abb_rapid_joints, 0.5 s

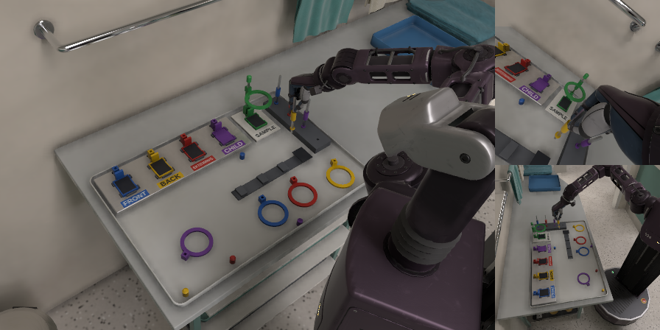R joints 64 114 -87 109 76 -31 40, 322 -528 914, 7 12 -99, 86 -51 0, 0, tips 12 31 104, 14 46 106, 5 37 60, -8 34 53, -18 33 48. Torso joints 635. Base. Camera 160 342 1684, 19 -63 -76, -93 -37 7
MoveAbsJ [64.0,113.6,-86.9,108.6,75.8,-31.3,39.7], vmax, fine, tool0;
g_MoveTo 0.0;
Set_thumb [12.4,31.4,104.3];
Set_index [13.6,45.6,106.0];
Set_middle [5.5,36.6,59.7];
Set_ring [-8.3,33.6,53.0];
Set_little [-18.2,33.1,47.9];
Set_torso [634.8];
Set_base [0.0,0.0,0.0];

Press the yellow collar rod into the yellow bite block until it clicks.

MoveAbsJ [65.5,93.8,-77.8,108.3,59.8,-48.8,61.0], vmax, fine, tool0;
Set_thumb [12.8,35.3,103.1];
Set_index [14.7,41.3,104.3];
Set_middle [5.5,36.6,60.0];
Set_ring [-8.3,33.7,52.8];
Set_little [-17.6,33.1,48.4];
Set_base [-0.1,0.1,0.0];
